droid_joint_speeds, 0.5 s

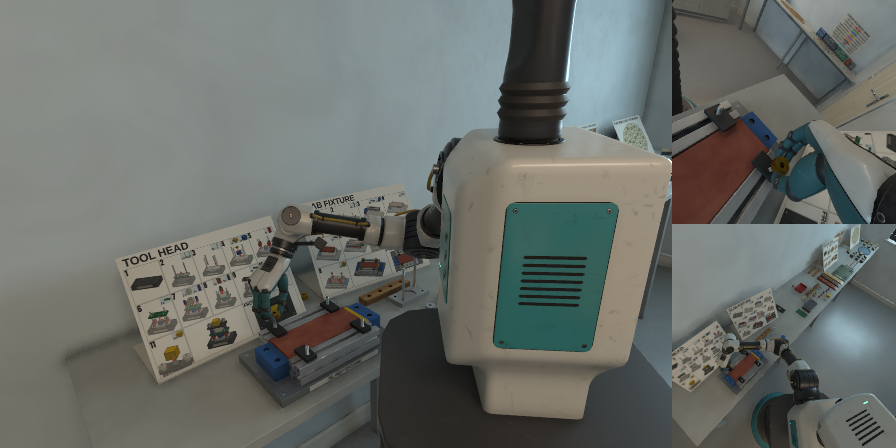R joints 6 51 98 81 -79 -54, 415 -388 114, 0 0 -100, 50 87 0, 19, tips 15 28 124, 24 63 126, 6 63 125, -10 43 56, -22 42 51. Torso joints 461. Base. Camera 128 473 664, 14 -93 -35, -99 -13 -4

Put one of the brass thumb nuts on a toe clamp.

[0.00, -0.04, -0.04, -0.03, 0.01, -0.05, 0.95, 0.000, 0.000, 0.000, 0.000, 0.000, 0.000, 0.000, 0.000, 0.000, 0.000, 0.000, 0.000, 0.000, 0.000, 0.000, 0.000, 0.000, 0.000, 0.000]
